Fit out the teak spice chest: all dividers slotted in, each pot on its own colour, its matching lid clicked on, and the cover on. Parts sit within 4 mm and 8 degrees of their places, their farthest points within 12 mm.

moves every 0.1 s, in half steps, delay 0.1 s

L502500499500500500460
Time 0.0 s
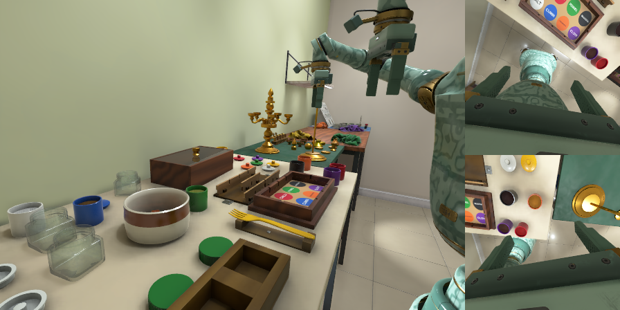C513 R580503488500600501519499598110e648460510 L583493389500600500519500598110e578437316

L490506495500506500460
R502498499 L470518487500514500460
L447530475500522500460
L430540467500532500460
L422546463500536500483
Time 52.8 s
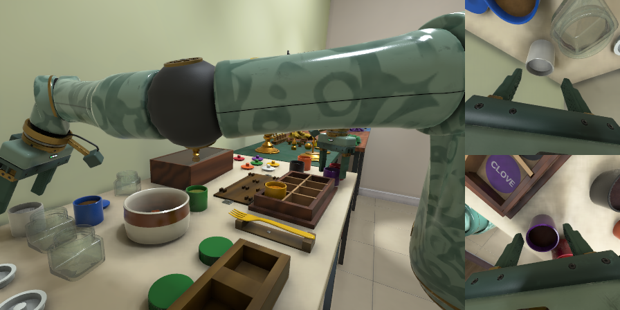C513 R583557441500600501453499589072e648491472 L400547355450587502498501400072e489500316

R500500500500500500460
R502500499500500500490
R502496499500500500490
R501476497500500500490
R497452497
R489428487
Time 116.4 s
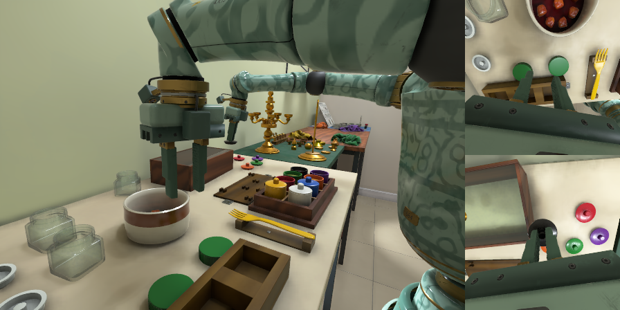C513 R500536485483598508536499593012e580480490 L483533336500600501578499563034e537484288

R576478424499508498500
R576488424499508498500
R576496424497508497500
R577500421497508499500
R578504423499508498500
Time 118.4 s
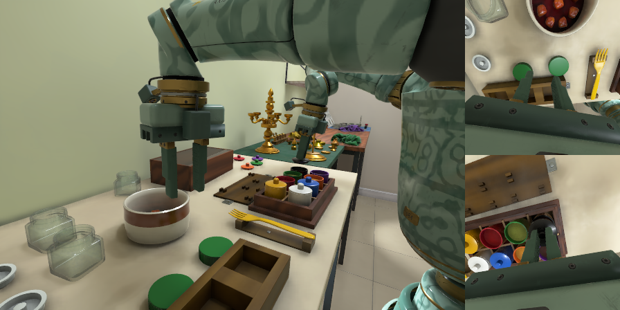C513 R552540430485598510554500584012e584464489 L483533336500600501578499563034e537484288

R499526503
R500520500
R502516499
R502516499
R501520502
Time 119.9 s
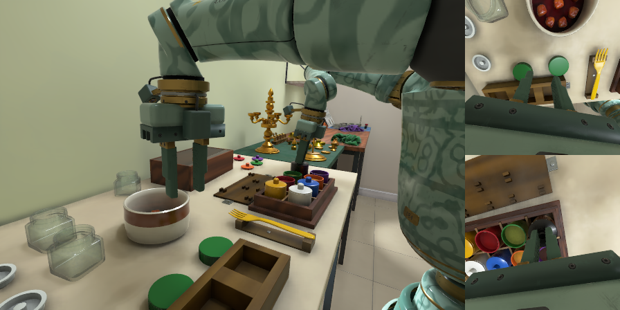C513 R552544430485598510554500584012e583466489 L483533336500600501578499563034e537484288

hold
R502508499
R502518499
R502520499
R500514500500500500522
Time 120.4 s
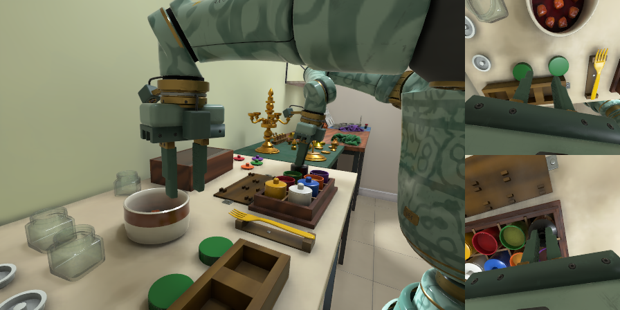C513 R552546430485598510554500584012e583468489 L483533336500600501578499563034e537484288

hold
hold
hold
R500498500
R501482502500498500500
R499466511500494500500
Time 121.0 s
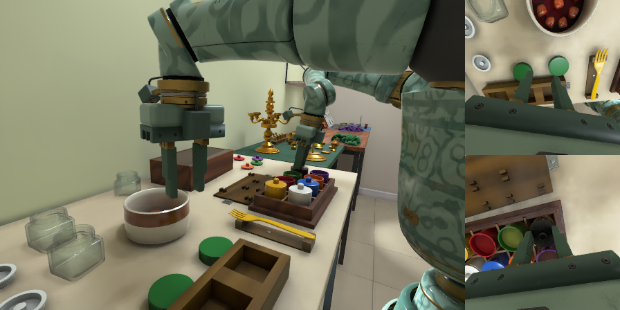C513 R552547430485598510554500584034e582469489 L483533336500600501578499563034e537484288

R491466537499486498500
R481476563497476497500
R476488584496470495500
R475496595498468494500
R474502599499466496500
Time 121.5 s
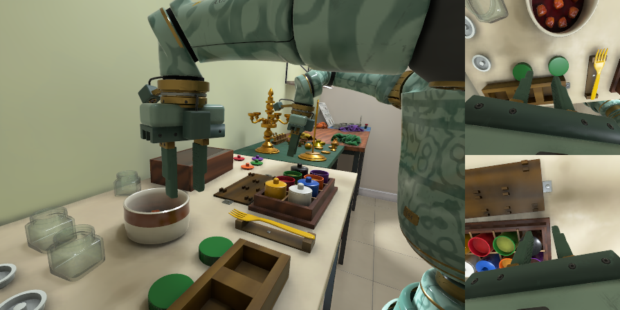C513 R548541445487599505538500593034e594470498 L483533336500600501578499563034e537484288

R472504600499464496500
R472508600500464494500
R472508598501464496500
R472510600503464495500
R472512600503464495500
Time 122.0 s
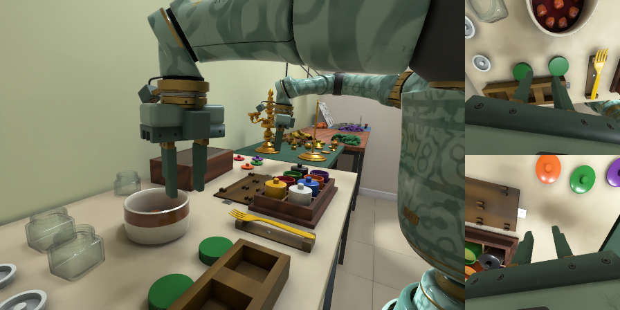C513 R541543471491600500506500600034e608479506 L483533336500600501578499563034e537484288

R472512600503464495500
R472514600503466495500
R472516598503466495500
R472520598503464495500e476504491
R472524594505466496500
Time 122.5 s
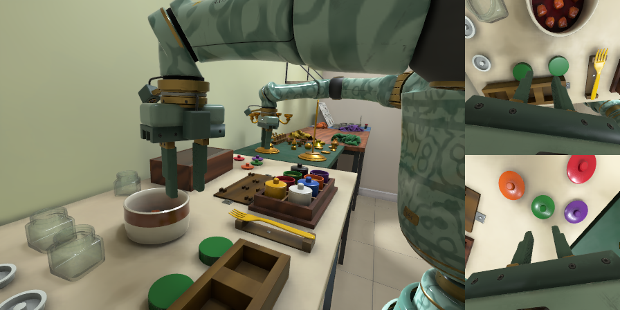C513 R534547498497600499475501597034e608483507 L483533336500600501578499563034e537484288

R473528589505468496500
R481534563503476497500
R489534535504484499500
R494520513
R498506501
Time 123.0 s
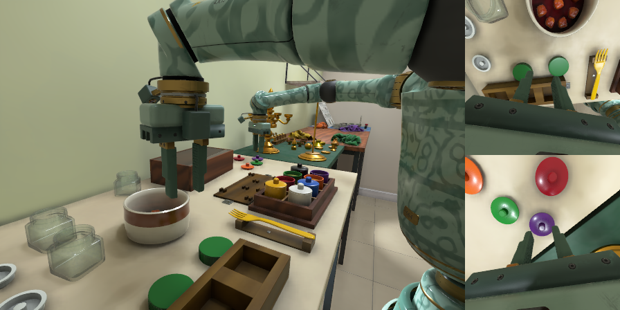C513 R530555516501600501454500589034e600487504 L483533336500600501578499563034e537484288

R499500498501500502500
hold
hold
R501512497
R501526496
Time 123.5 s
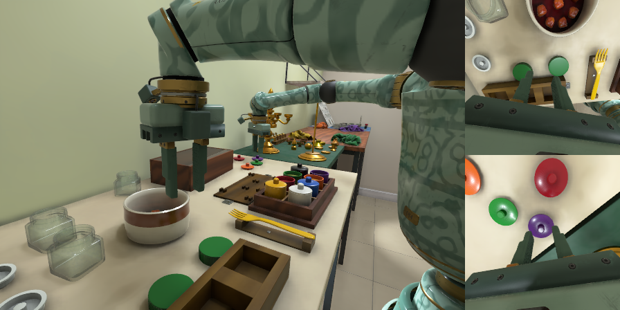C513 R529555515500600501454499589034e600487503 L483533336500600501578499563034e537484288

R501530496
R501524497
R500514500
hold
hold
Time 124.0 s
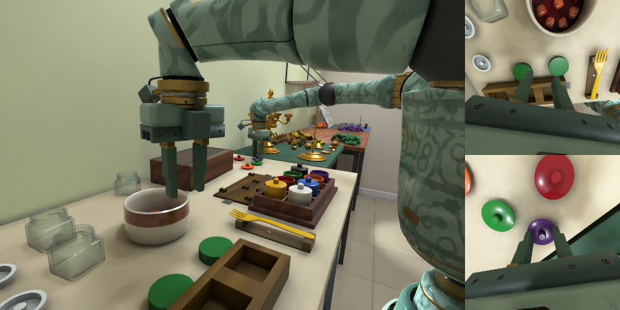C513 R529562515500600501454499589034e599490503 L483533336500600501578499563034e537484288

R501500497
R501500497500500500466
hold
hold
hold
hold
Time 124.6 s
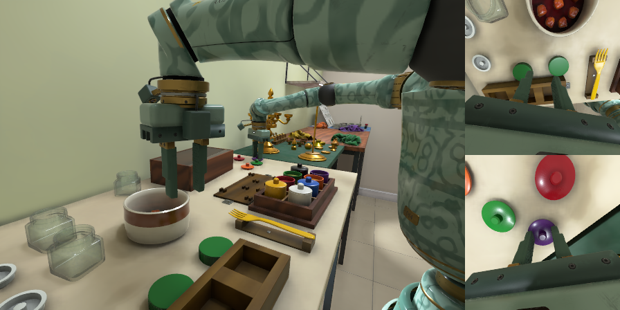C513 R529562515500600501454499589016e599490503 L483533336500600501578499563034e537484288

hold
R502484499
R501460497500498500500
R506434487500494500500
R513414470500490500500
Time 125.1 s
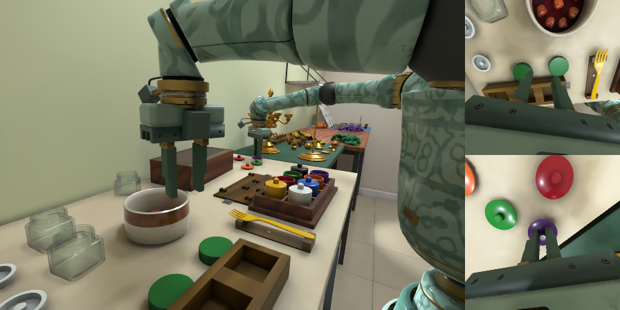C513 R529558515500600501453499588012e600489503 L483533336500600501578499563034e537484288

R523414448500488500500
R530428427500488500500
R537450409499486498500e526476508
R540470400499484498500e521480506
R543484395499484498500
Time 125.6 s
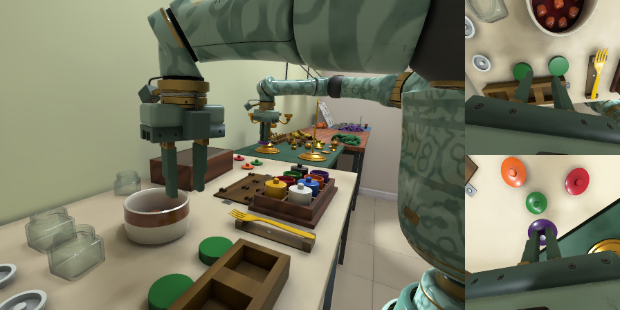C513 R535539500499600502444498583012e607481506 L483533336500600501578499563034e537484288

R545494394497484499500
R545498394497484499500
R544500392497484499500
R544500392499484498500
R542500393499484498500
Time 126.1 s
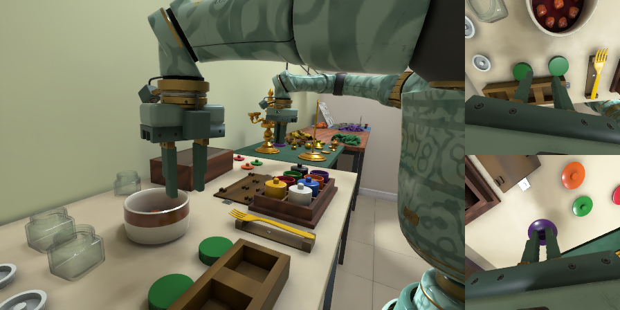C513 R546537472499600502433498574012e609479507 L483533336500600501578499563034e537484288

R543498395497484499500
R543498395497484499500e458480481
R545500394497484499500e448472471
R543502395499484498500e437474462
R543502395499484498500
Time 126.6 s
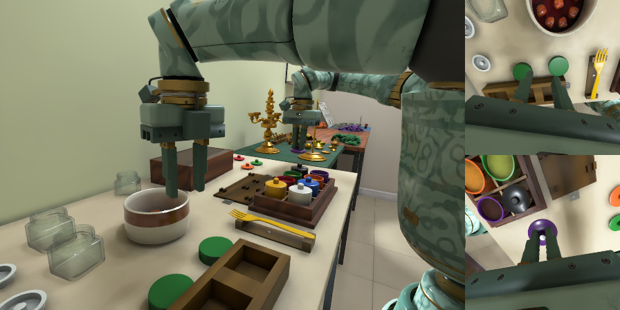C513 R556537445499600501423498564012e599474502 L483533336500600501578499563034e537484288

R542506399497484499500
R532510420497488499500
R521516449497492499500
R513514475
R508508491
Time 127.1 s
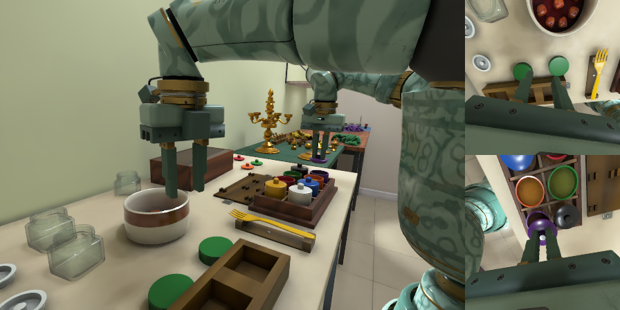C513 R564539422499600501416499554012e583470490 L483533336500600501578499563034e537484288

hold
hold
hold
R499514498501500502500
R499528496499500503500
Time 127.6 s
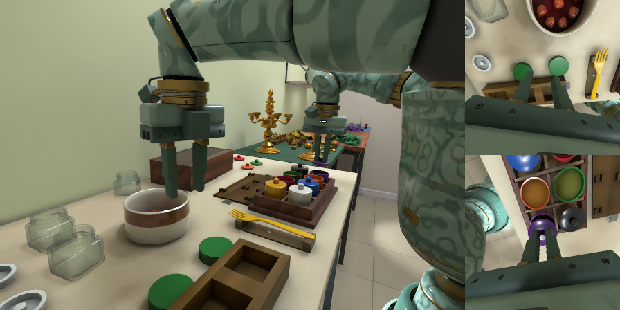C513 R565541421499600500416499554012e582471490 L483533336500600501578499563034e537484288

R499530498
R500524500
R502518499
R502516499
R502520499
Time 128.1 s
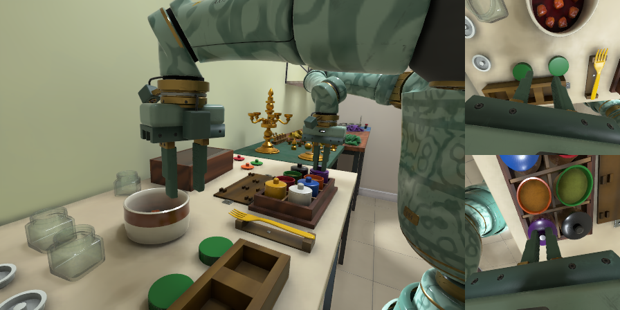C513 R564548421498600500416499554012e581476490 L483533336500600501578499563034e537484288

R502526499
R502526499
R502522499
R501500502
R501480502
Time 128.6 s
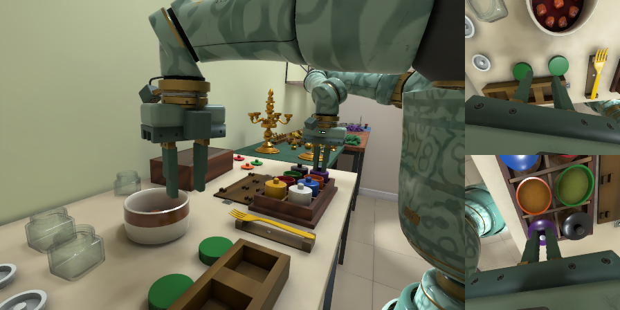C513 R564548421498600501416498554012e580476489 L483533336500600501578499563034e537484288

R502474499
hold
hold
hold
hold
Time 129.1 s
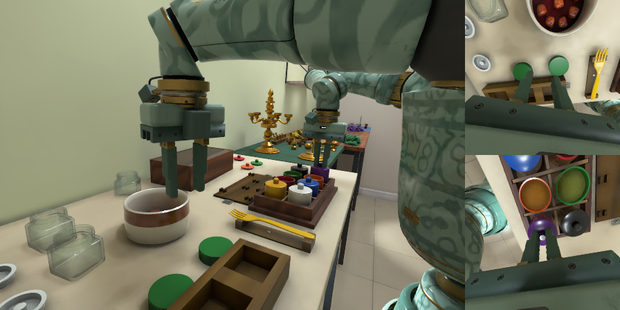C513 R565545421499600500416499554012e581474490 L483533336500600501578499563034e537484288

hold
hold
R500508500
R500518500
R502520499
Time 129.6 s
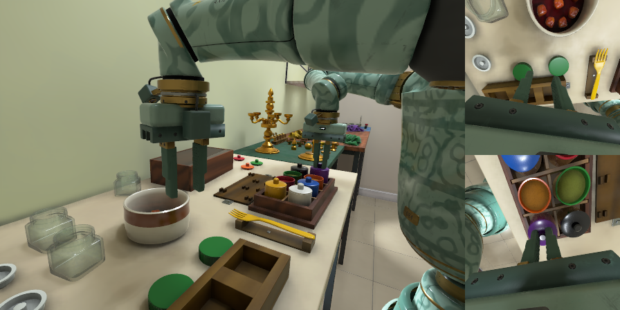C513 R564546421499600500416499554012e581474490 L483533336500600501578499563034e537484288

R500514500500500500522
hold
hold
hold
hold
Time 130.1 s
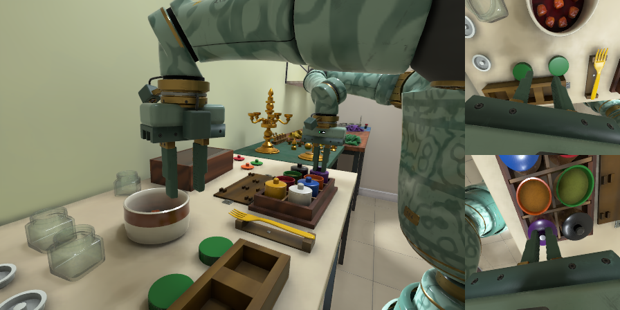C513 R564548421499600500416499554013e580476490 L483533336500600501578499563034e537484288

hold
R503502501
R501484502
R496466508
R478460529
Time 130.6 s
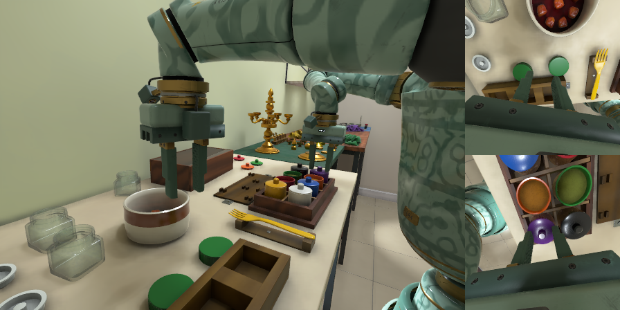C513 R564546421499600500416499554034e581475490 L483533336500600501578499563034e537484288

R458468550
R443484568
R435498577
R434508579
R433514577
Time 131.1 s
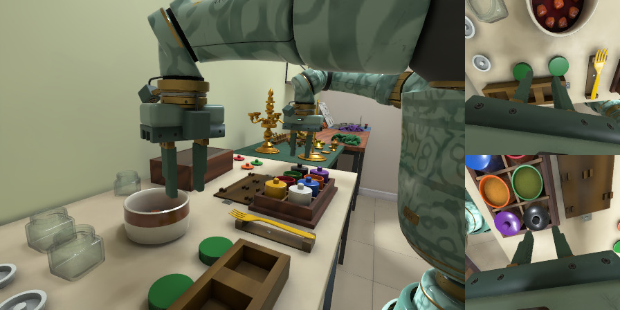C513 R551541437499600499416500554034e590475497 L483533336500600501578499563034e537484288

R432518580503500501500
R432520580
R432522580
R433522577
R431524578
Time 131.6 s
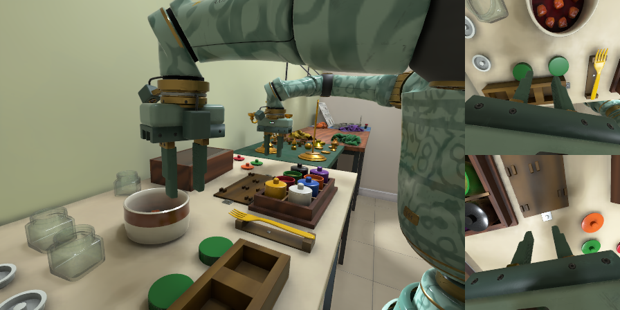C513 R534546458500600500416500554034e593481500 L483533336500600501578499563034e537484288

R433524577
R434526575503500501500
R441526568
R457524548
R475522527
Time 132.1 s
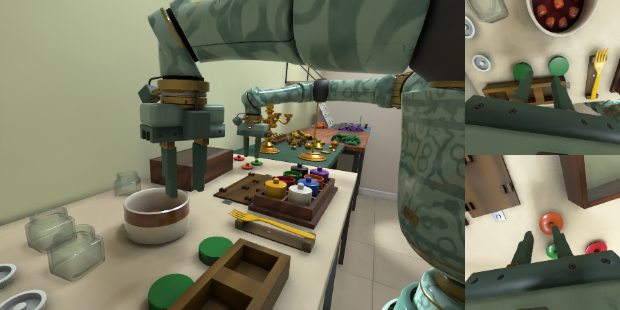C513 R518553478501600501416500554034e588487497 L483533336500600501578499563034e537484288

R489514510
hold
hold
hold
R501512497
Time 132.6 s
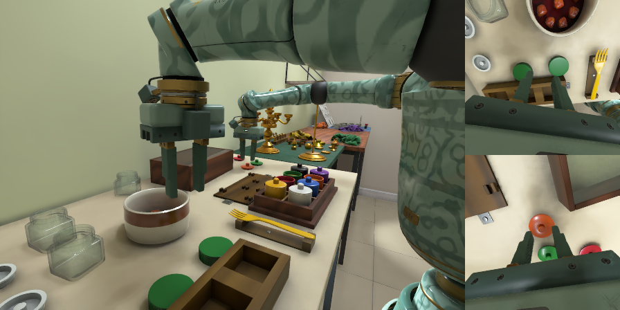C513 R516555480500600501416499554034e586489495 L483533336500600501578499563034e537484288

R503526497
R501530497
R502522499
R502514499
R502506499500500500500
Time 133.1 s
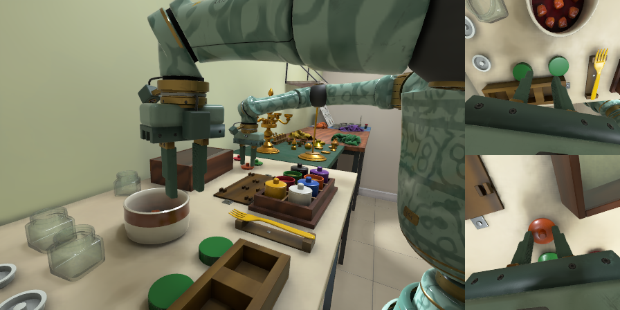C513 R516561480500600501416499554034e585491495 L483533336500600501578499563034e537484288

hold
hold
R500498500500500500466
hold
hold
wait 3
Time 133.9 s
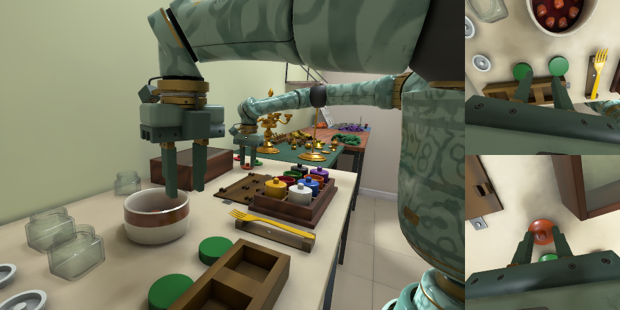C513 R516562480500600501416499554034e585492495 L483533336500600501578499563034e537484288

hold
hold
R502496499
R502474499
R503450497
R509424484
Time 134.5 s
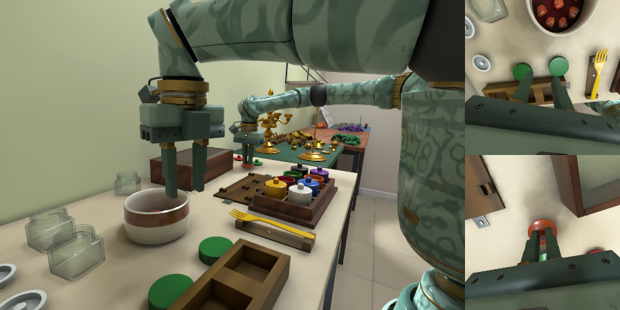C513 R516558480500600501416499554012e585491495 L483533336500600501578499563034e537484288

R520414470e511450507
R531420449
R542436431
R550458418
R554476410
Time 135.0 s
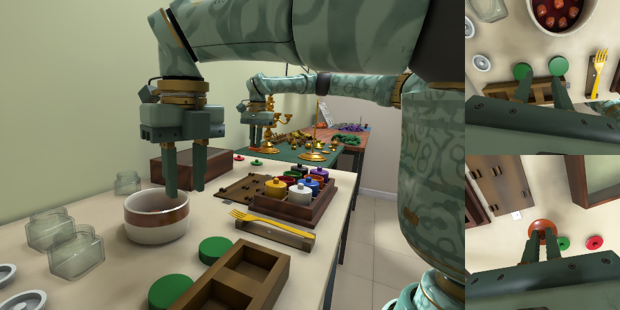C513 R523539468499600501416498554012e589480497 L483533336500600501578499563034e537485288

R555490408
R555496408
R557500407
R559500404
R559500404
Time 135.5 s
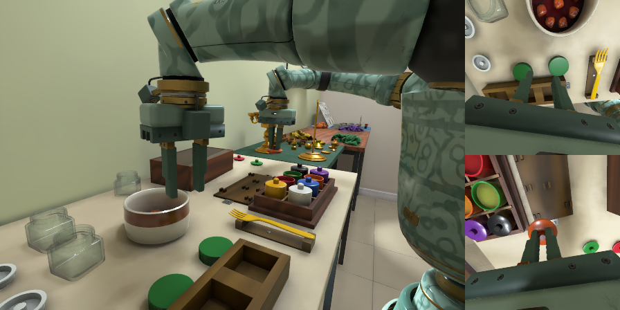C513 R536537444499600501416498554012e587475495 L483533336500600501578499563034e537485288

R557500405
R557502407
R557502407
R553504413
R548506418
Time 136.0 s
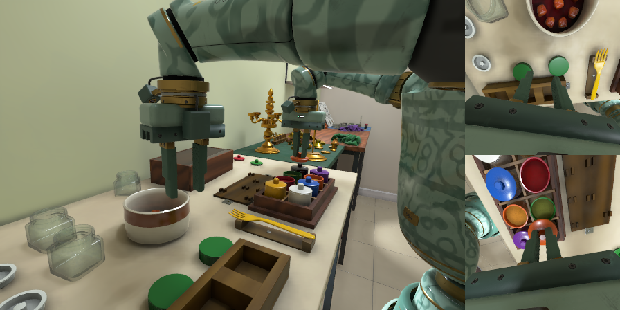C513 R550538419499600501416498554012e578470486 L483533336500600501578499563034e537485288

R534512444
R519516468
R509512489
R505504496
R502500499
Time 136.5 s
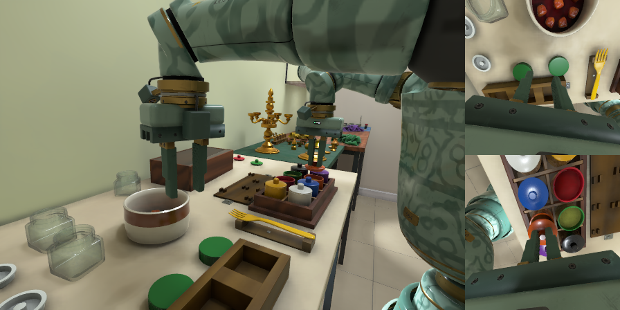C513 R556541409499600501416499554012e571469477 L483533336500600501578499563034e537485288

hold
hold
hold
R500512500
R499524498
R499526498
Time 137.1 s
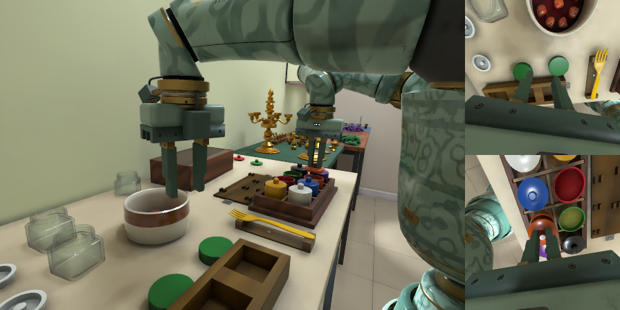C513 R556542409499600501416499554012e571470477 L483533336500600501578499563034e537484288

R500522500
R502518499
R502518499
R502520499
R502524499
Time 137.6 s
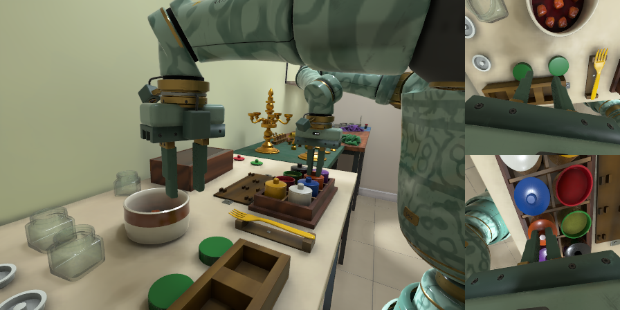C513 R556547408499600501416499554012e569474476 L483533336500600501578499563034e537484288

hold
R503518501
R501496502
R501476502
R502472499
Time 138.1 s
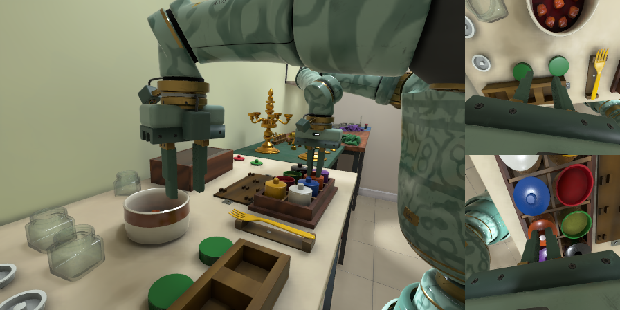C513 R556547408499600501416499554012e569474477 L483533336500600501578499563034e537485288

R502482499
hold
R500498500
hold
hold
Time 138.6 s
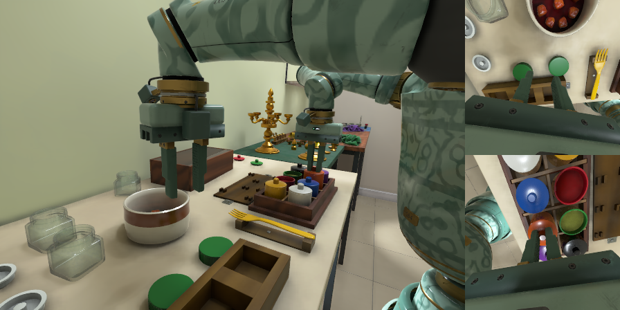C513 R556544408499600501416499554012e570471477 L483533336500600501578499563034e537485288

R502510499
R500520500
R500520500
R502512499498500501522
R502504499
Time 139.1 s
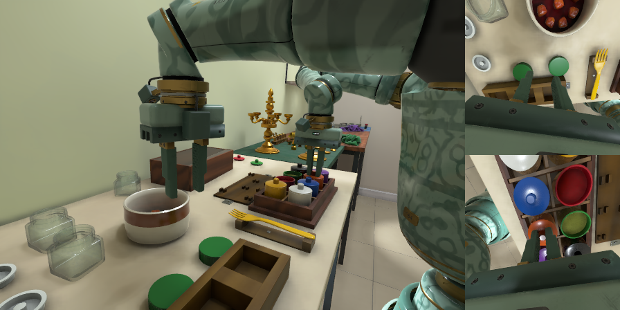C513 R556548408499600501416499554012e569474476 L483533336500600501578499563034e537485288

R502502499500500500500
R500502500
R501498502
R499480504
R497462511500498500500
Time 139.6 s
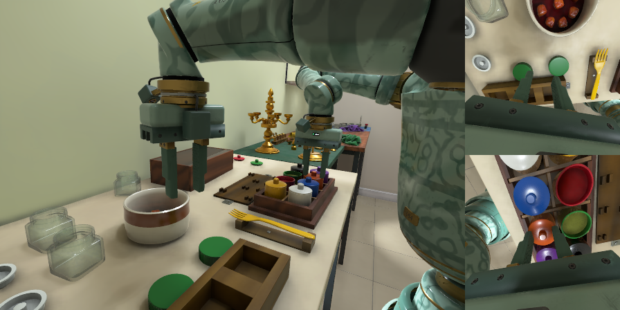C513 R556548409499600501416499554034e569474477 L483533336500600501578499563034e537485288

R487458538500496500500
R476470567500494500500
R469486591500492500500
R466498600500492500500
R465506603500492500500
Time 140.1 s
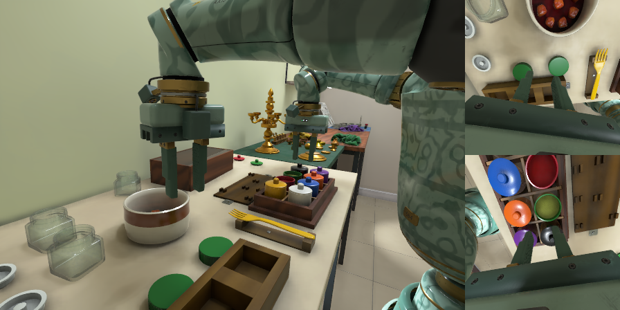C513 R551540424499600500413499549034e579472487 L483533336500600501578499563034e537485288

R465510603502492499500
R465514603503492501500
R465518603503490501500
R463518603501490502500
R463518603500492500500
